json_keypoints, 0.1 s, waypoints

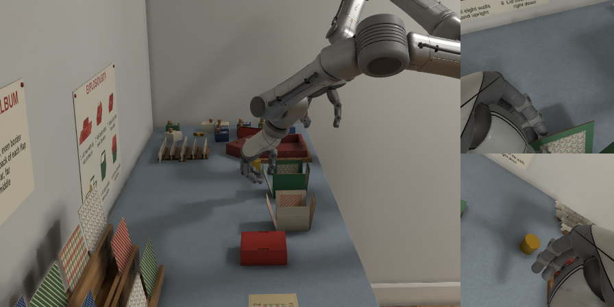R 517 -217 153, -1 0 -100, 97 -26 -1, 67, tips 12 9 134, 25 92 135, 7 92 135, -12 93 131. L 693 -10 70, -22 -43 -88, -97 0 25, 18, tips 16 -33 134, 24 -67 135, 7 -67 135, -11 -64 131. Base. Camera 744 1726 591, 2 -97 -26, -100 -1 -3
{"right": {"points": [517.4, -216.6, 273.2, 474.7, -205.5, 153.5, 558.3, -227.8, 152.9], "thumb": [11.8, 9.5, 134.2], "index": [25.0, 92.1, 135.3], "middle": [6.7, 92.4, 135.0], "ring": [-11.6, 92.8, 131.2]}, "left": {"points": [720.0, 41.3, 175.4, 674.8, -10.1, 75.0, 711.3, -9.9, 65.6], "thumb": [15.7, -33.3, 134.0], "index": [24.0, -67.1, 135.1], "middle": [6.5, -67.3, 135.4], "ring": [-11.5, -63.5, 130.9]}, "base": [0.0, 0.0, 0.000]}

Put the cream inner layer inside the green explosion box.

{"right": {"points": [518.2, -217.9, 272.4, 475.4, -205.6, 152.8, 559.1, -228.9, 152.1], "thumb": [11.8, 9.3, 134.2], "index": [25.0, 92.0, 135.3], "ring": [-11.5, 92.9, 131.2]}, "left": {"points": [720.2, 41.4, 175.2, 674.5, -10.0, 75.0, 711.8, -9.9, 65.4], "thumb": [15.9, -33.4, 134.1], "index": [24.0, -67.8, 135.1], "middle": [6.5, -67.9, 135.5], "ring": [-11.5, -68.2, 131.2]}, "base": [0.4, 0.0, 0.000]}
